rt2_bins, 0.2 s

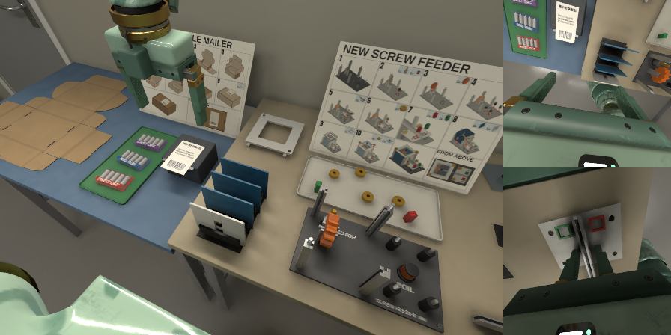R 374 -440 870, 0 0 -100, -100 -8 0, 29. L 393 293 1134, 0 0 -100, 0 -100 0, 110. Base. Camera 132 30 1384, 59 26 -76, 39 -92 0

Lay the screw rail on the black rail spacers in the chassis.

0 128 128 128 128 129 128 255 128 128 128 128 128 128 0 128 128 128
